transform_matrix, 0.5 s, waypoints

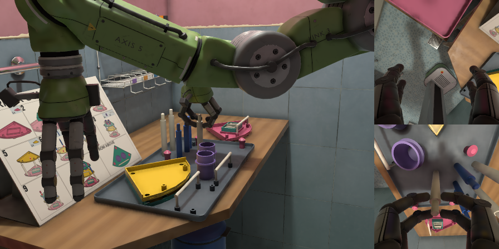R 519 -114 108, 6 -28 -96, 97 23 0, 17, tips 18 -18 130, 18 15 130, -18 14 130, -18 -14 130. L 330 452 196, 0 0 -100, 71 -70 0, 126, tips 18 74 147, 18 -74 147, -18 -74 147, -18 74 147. Base. Camera -141 731 409, 63 -73 -27, -77 -64 -4
right matrix: -0.216 0.974 0.065 0.519 0.932 0.225 -0.282 -0.114 -0.290 -0.001 -0.957 0.108; gripper: 0.017; thumb: 0.018 -0.018 0.130; index: 0.018 0.015 0.130; middle: -0.018 0.014 0.130; ring: -0.018 -0.014 0.130
left matrix: 0.699 0.715 0.003 0.330 0.715 -0.699 -0.002 0.452 0.001 0.003 -1.000 0.196; gripper: 0.126; thumb: 0.018 0.074 0.147; index: 0.018 -0.074 0.147; middle: -0.018 -0.074 0.147; ring: -0.018 0.074 0.147
base: 0.000 0.000 0.000

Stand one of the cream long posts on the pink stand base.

right matrix: -0.216 0.974 0.065 0.518 0.932 0.225 -0.283 -0.114 -0.290 -0.001 -0.957 0.115; gripper: 0.000; thumb: 0.018 -0.011 0.127; index: 0.018 0.005 0.127; middle: -0.018 0.005 0.127; ring: -0.018 -0.005 0.126
left matrix: 0.699 0.715 0.002 0.330 0.715 -0.699 -0.002 0.452 0.001 0.003 -1.000 0.196
